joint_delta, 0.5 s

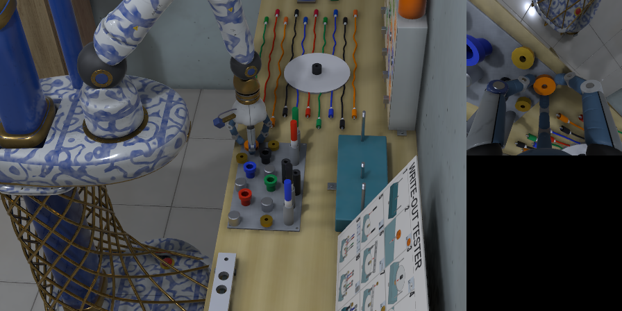R joints -11 36 4 132 -11 12 -73, 376 81 15, -1 -1 -100, -15 99 0, 38, tips 0 -25 147, 24 14 146, -23 14 147. Torso joints 573. Base. Camera 544 -1331 1302, -11 72 -68, 99 8 -7

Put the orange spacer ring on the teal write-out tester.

R499501500499500501500481t500509498i491495498m510495496
